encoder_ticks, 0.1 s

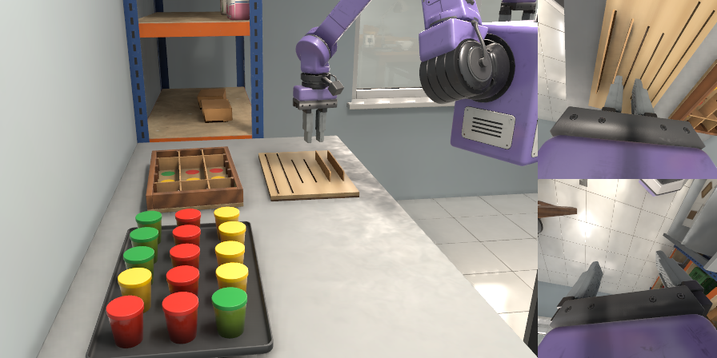R joints 169 -20 -41 109 50 -91 -19, 383 -398 301, 0 0 -100, 0 100 0, 94. L joints 158 -13 -13 123 38 -47 -32, 422 290 97, 0 0 -100, 29 96 0, 20. Torso joints 675. Base. Camera -525 1014 425, 79 -50 -35, -53 -85 -1
3973,1824,1576,3292,2612,1008,1833,94,3841,1902,1897,3442,2484,1511,1680,20,675,0,0,2048

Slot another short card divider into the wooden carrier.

3973,1824,1577,3291,2613,1008,1834,94,3857,1913,1940,3475,2450,1550,1609,20,675,0,0,2048
